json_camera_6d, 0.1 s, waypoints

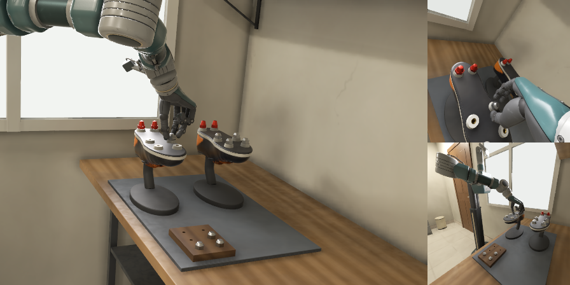R -110 -24 1383, -10 96 25, 54 -16 83, 25, tips 15 27 125, 24 67 126, 6 67 125, -10 40 66, -22 39 60. Base. Camera 533, 10 -96 -25
{"arm": {"position": [-0.110, -0.024, 1.383], "rotation": [-0.835, -0.222, 0.503, 0.540, -0.157, 0.827], "gripper": 0.025, "thumb": [0.015, 0.027, 0.125], "index": [0.024, 0.067, 0.126], "middle": [0.006, 0.067, 0.125], "ring": [-0.010, 0.040, 0.066], "little": [-0.022, 0.039, 0.060]}, "base": [0.000, 0.000, 0.000]}

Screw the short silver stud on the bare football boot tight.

{"arm": {"position": [-0.110, -0.023, 1.383], "rotation": [-0.830, -0.220, 0.513, 0.549, -0.157, 0.821], "gripper": 0.013, "thumb": [0.015, 0.034, 0.125], "index": [0.024, 0.060, 0.125], "middle": [0.006, 0.063, 0.125], "ring": [-0.010, 0.040, 0.066], "little": [-0.021, 0.039, 0.060]}, "base": [0.000, 0.000, 0.001]}
